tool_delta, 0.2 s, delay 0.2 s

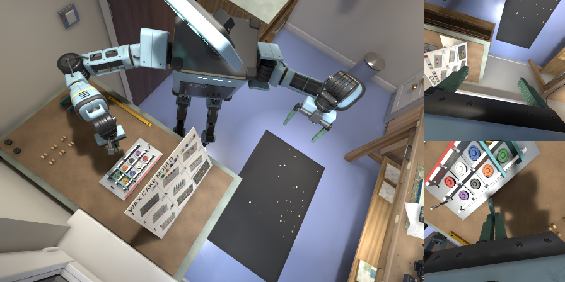R -265 1025 397, 1 100 0, -87 0 -49, 5. L 459 695 375, -17 94 -29, 86 0 -52, 110. Base. Camera 1974, 16 90 40, 98 -18 0

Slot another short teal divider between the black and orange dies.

R576478504500500466495 L500500500 B500500500
